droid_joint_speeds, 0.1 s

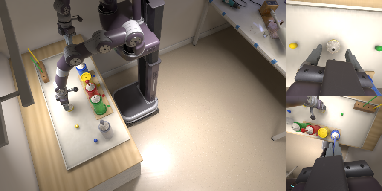R joints -23 9 15 125 0 19 1, 372 -57 1220, 19 8 -98, 39 -92 0, 7. L joints -8 91 0 61 1 18 0, 568 119 880, 17 -3 -99, -13 -99 0, 79. Torso joints 941. Base. Camera 362 883 2101, -22 -42 -88, -89 46 0

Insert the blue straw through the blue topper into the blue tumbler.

[-0.03, 0.23, 0.19, -0.04, -0.03, -0.37, 0.06, 0.95, 0.03, 0.31, -0.09, -0.35, 0.02, 0.14, -0.04, 0.16, -0.002, 0.000, 0.000, 0.00]
